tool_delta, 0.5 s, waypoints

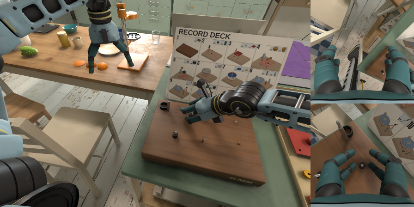R 127 420 370, -40 76 51, 78 -1 62, 30, tips 19 -23 131, 19 23 131, -19 23 131, -19 -23 131. L -151 278 459, -1 100 0, 95 1 32, 112, tips 19 66 131, 19 -66 131, -19 -66 131, -19 66 131. Base. Camera 493, 0 72 70, 100 0 0

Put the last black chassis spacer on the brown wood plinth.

R497506462495500506501t500500500i500500500m500500500r500500500 Li500500500 B500500500
